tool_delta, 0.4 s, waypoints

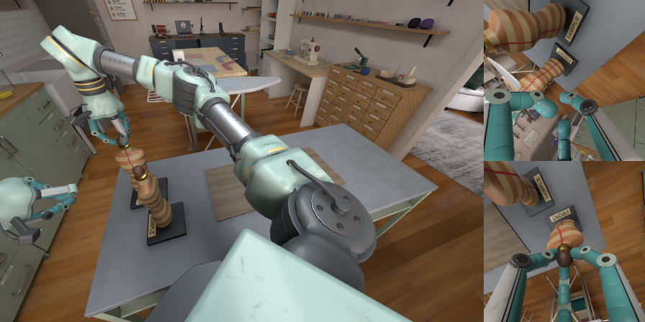R -375 325 455, 0 100 0, -80 0 60, 22, tips 0 -18 146, 17 10 146, -16 9 146. L -418 360 255, 10 77 63, -12 64 -76, 9, tips 0 0 147, 17 -9 108, -16 -10 108. Base. Head -59 42. Camera 603, 0 67 74, 100 0 0

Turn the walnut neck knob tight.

R501500499500500498502t500498500i502501500m498501500 L500500500500500500501t500500500i500500500m500500500 B500500500
